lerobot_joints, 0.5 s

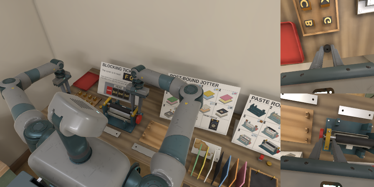R joints 96 2 -99 79 -72 85 -105, 564 98 109, -19 0 -98, 0 100 0, 34. L joints 81 74 -92 73 -89 79 -91, 552 684 15, 0 0 -100, -100 0 0, 26. Torso joints 671. Base. Camera -123 -306 992, 64 35 -68, 46 -89 -2
{"right_j1.pos": 95.9, "right_j2.pos": 2.0, "right_j3.pos": -98.9, "right_j4.pos": 79.4, "right_j5.pos": -72.3, "right_j6.pos": 85.1, "right_j7.pos": -104.7, "right_grip.pos": 27, "left_j1.pos": 80.8, "left_j2.pos": 73.8, "left_j3.pos": -91.9, "left_j4.pos": 72.6, "left_j5.pos": -89.3, "left_j6.pos": 78.9, "left_j7.pos": -91.2, "left_grip.pos": 21, "t1.pos": 670.7, "forward.pos": 0.0, "left.pos": 0.0, "turn_left.pos": 0.0}

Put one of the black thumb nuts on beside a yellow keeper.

{"right_j1.pos": 100.7, "right_j2.pos": 9.1, "right_j3.pos": -97.5, "right_j4.pos": 91.4, "right_j5.pos": -71.1, "right_j6.pos": 84.6, "right_j7.pos": -92.1, "right_grip.pos": 27, "left_j1.pos": 87.5, "left_j2.pos": 75.4, "left_j3.pos": -88.5, "left_j4.pos": 77.2, "left_j5.pos": -90.5, "left_j6.pos": 88.8, "left_j7.pos": -85.1, "left_grip.pos": 13, "t1.pos": 670.7, "forward.pos": 0.0, "left.pos": 0.0, "turn_left.pos": 0.0}
